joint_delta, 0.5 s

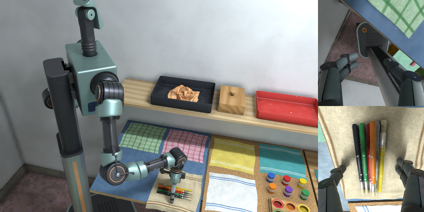R joints -17 31 104 30 -85 -46, 330 -378 799, 0 0 -100, 60 80 0, 118, tips 0 -68 146, 12 67 147, -12 67 147. L joints -49 -7 126 8 -85 79, 122 168 800, -12 -22 -97, -7 -97 23, 59, tips 0 39 146, 12 -38 146, -12 -38 146. Torso joints 810. Base. Camera -149 -1214 1975, 34 75 -56, 92 -40 2

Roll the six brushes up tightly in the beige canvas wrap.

R502489491490505494501t500500500i500500500m500500500 L500500500500499500501t500500500i500500500m500500500 B500500500
